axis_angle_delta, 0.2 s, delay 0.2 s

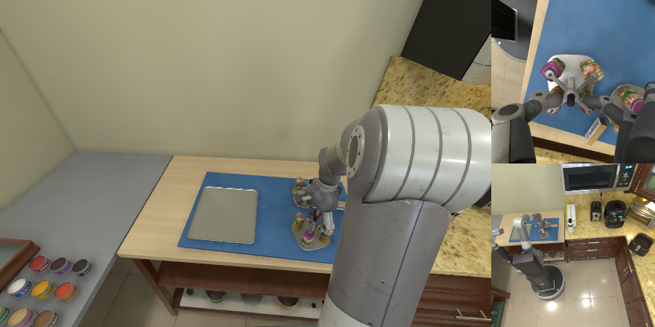R 491 -123 106, 1 0 -100, 98 21 1, 33, tips 0 -30 158, 30 123 158, 0 27 160, -30 124 158. Base. Head -2 39. Camera 26 153 753, 78 -3 -63, -4 -100 0

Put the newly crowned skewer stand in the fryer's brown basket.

position: -0.2 -0.1 0.6; rotation: 0.17 -0.99 0.00 2.3; gripper: 3.4; thumb: 0.0 0.0 0.0; index: 0.0 0.1 -0.1; middle: 0.0 0.0 0.0; ring: 0.0 0.1 -0.1
base: 0.0 0.0 0.0
